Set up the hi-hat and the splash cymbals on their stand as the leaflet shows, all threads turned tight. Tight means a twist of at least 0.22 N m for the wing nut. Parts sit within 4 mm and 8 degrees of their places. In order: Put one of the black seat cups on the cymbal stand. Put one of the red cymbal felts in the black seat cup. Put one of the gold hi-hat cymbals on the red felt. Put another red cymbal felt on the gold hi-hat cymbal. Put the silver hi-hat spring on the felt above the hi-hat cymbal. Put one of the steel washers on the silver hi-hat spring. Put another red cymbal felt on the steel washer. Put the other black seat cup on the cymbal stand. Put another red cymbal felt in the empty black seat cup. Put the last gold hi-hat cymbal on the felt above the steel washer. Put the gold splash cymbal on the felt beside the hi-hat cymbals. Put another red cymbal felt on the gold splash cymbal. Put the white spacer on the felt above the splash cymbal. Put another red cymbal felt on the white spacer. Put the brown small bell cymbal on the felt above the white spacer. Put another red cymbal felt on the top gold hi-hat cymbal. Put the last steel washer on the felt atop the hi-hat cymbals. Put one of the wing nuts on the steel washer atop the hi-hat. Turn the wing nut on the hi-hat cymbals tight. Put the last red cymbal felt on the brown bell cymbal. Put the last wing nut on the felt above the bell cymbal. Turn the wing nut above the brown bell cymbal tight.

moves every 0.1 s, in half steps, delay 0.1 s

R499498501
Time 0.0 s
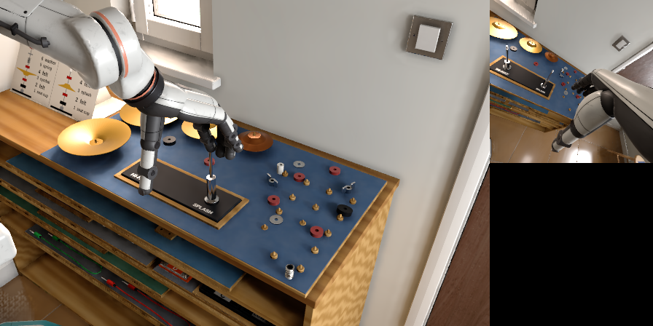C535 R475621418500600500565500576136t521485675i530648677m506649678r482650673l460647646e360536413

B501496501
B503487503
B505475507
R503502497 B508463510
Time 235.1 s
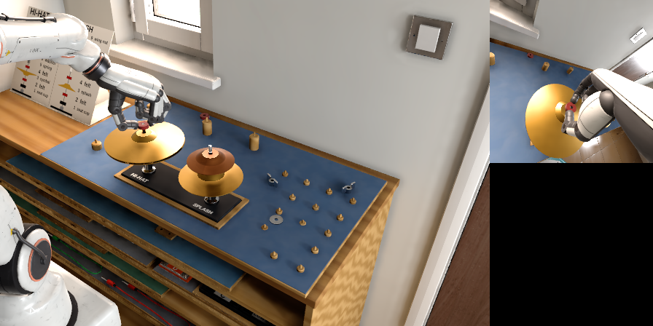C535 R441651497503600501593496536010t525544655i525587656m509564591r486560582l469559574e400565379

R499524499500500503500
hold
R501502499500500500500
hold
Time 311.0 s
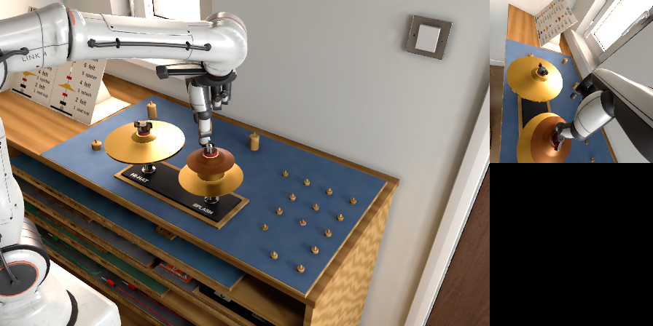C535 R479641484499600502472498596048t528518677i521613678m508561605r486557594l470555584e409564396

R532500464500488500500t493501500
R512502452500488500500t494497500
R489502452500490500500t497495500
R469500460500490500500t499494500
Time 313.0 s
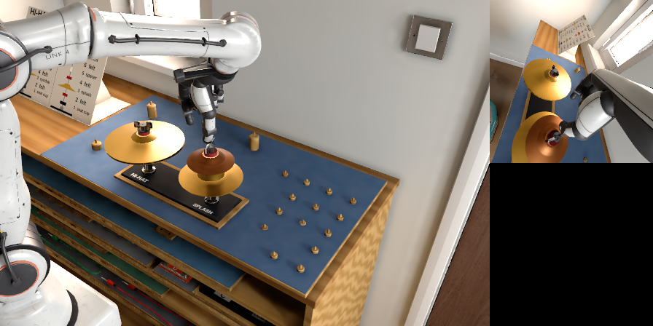C535 R476642484499600502448497586043t521523676i521613678m508561605r486557594l470555584e414565399

Rt499496500
R500494497t501499498i500495491
R500482497t501505489i501489481
R504472493t503510479i502489480
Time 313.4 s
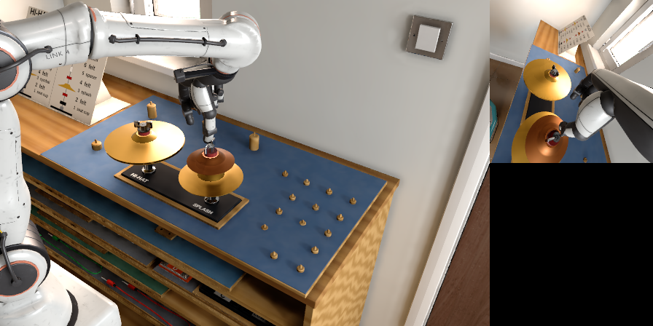C535 R476641484499600502448497586043t521522676i522611676m508561605r486557594l470555584e414565399

R509472483t501508483i502491487
R515482469t500502491i501491496
R523492455t500505497i500496500
R529500449500500500500i501496500
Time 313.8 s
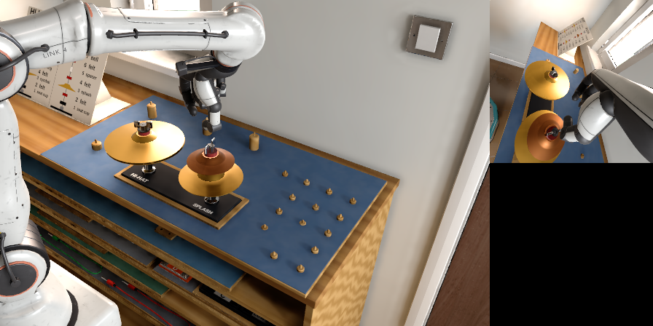C535 R478636480499600503448497586027t523531657i524597656m508561605r486557594l470555584e413565398

R527510451t501505500i500499500
R520516461t500500501i501495498m500500499r500500499l500500499
R512518475497502500500t500497499i500499500m500501501r500500501l500500501
R506520486t501502498i500499500r500500501
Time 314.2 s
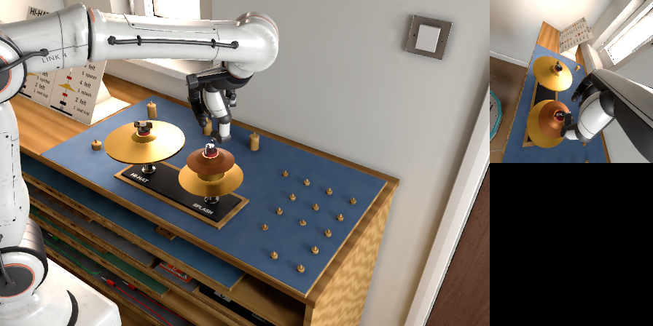C535 R484638470499600503448496586020t523536656i524594656m508561605r486557594l470555584e414565397

R501526496t501504498i500498500m500501501r500501500l501500500
R500530500500500500500t501510497i501493497m500500496r500500496l500501497
R499526499t501503500i499500500m501500500r500500499l500500499
R499518499t500501501i499502501m500500501r500500501l500500501
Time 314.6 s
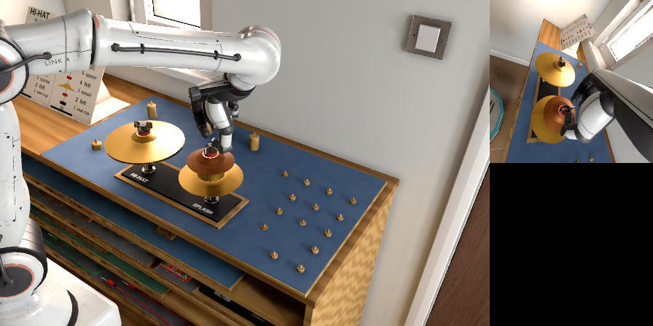C535 R485644469499600502449497586016t524539654i525591656m509562604r486557593l470556584e415565397

R499512499r500500502
R499508499
hold
R500500500
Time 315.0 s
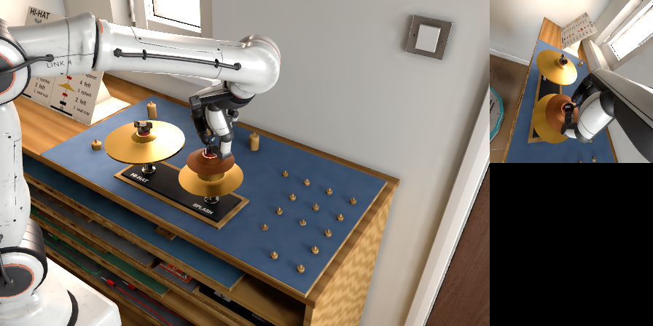C535 R485647469499600503449497586016t524540655i524593657m509562605r486557594l470556585e415565397

hold
hold
R499498499500512500500t500506500i501495500
R497498497500526500500
R497498497501540501500i501495500
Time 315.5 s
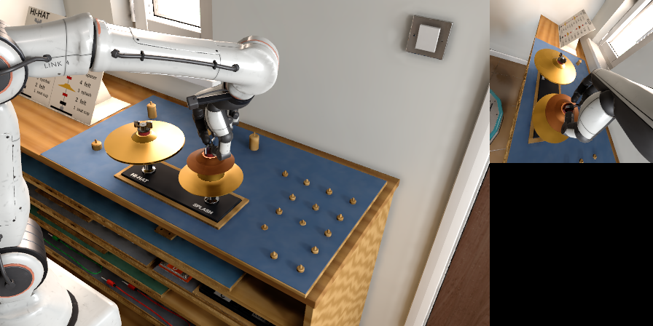C535 R485647469499600502455497589012t524543655i525591657m509562605r486557594l470556585e414565397

R500498497500550500500t500503498i500497498m500500499r500500499l501500499
R500498497501556499500t500499500i500498500m500500501r499500500l501500500
R497498497501560499500t500498499i500498499m500500501r500500499
R499498496500560497500t501502499i501495499m500500497r500500497l500500498
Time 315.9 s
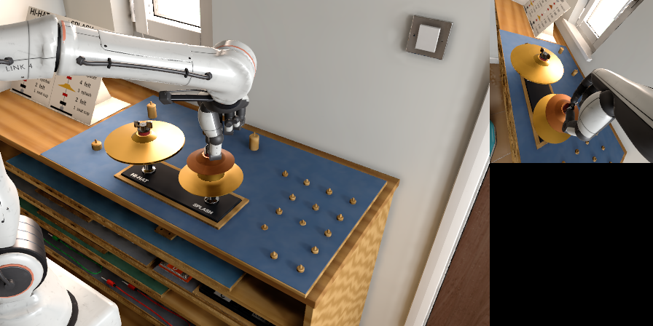C535 R485647468499600503491497600008t524546654i525588656m509562605r486557594l470556584e404564392

R500498497500558497500t502506498i501492497m500499495r500500496l501500496
R500496497501558496500t502505498i501494497r500500496
R497496497501556496500t501504499i500495499m500500495r500500496l501501496
R497496497501552499500t500502500i500497500m500500495r500500496l501501496
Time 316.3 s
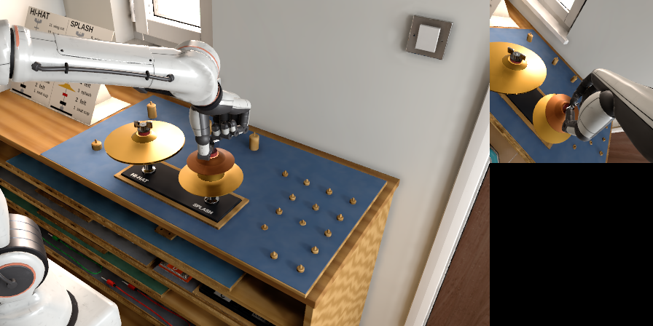C535 R485647468500600502535498594004t525547654i526584656m509561601r486557590l470556581e391565385

R499498499501550499500t500501500i500498500r500501496
R499498499500546497500i500499500m500501496r500501496l500501497
R499498499499544499500t501500500m500502499r499502498l500501499
R499498499499542499500t501500500i500500499m500501501r499501501l500500501
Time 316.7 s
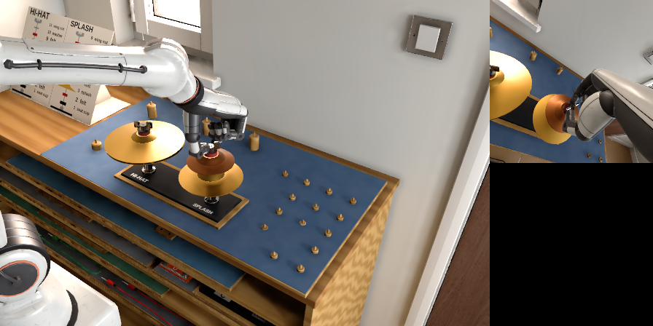C535 R485647468501600503566497575005t524547654i525584657m509562595r486557585l470557576e384566378

R499498499499542499500t501499500m500500504r500500503l500499503
R499500499499542499500m500499505r500500504l501499504
R499500499499544499500m500500505r500500504
R499500499499548499500r500500503l501499503
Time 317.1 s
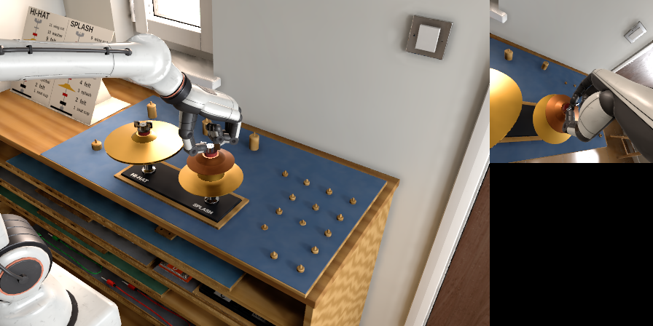C535 R484647467502600502587498550007t523545654i525585656m509562599r486558588l470557580e384567374

R499500499499550499500i500499500m500500503r500500502
R499498499499554499500r500500502l500499502
R499498499497558500500m500500502
R499500499499558501500i500499500
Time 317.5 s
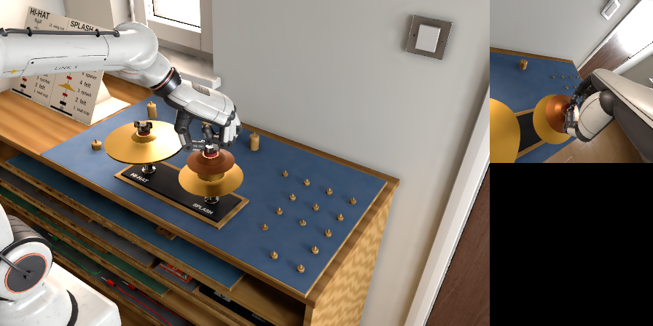C535 R484647467503600501599497513007t523545655i525586657m509561602r486558591l470556582e389566374

R499500499499558501500r500500501
R499500499499558501500m500500501
R499500499497558500500
R499500499499558501500
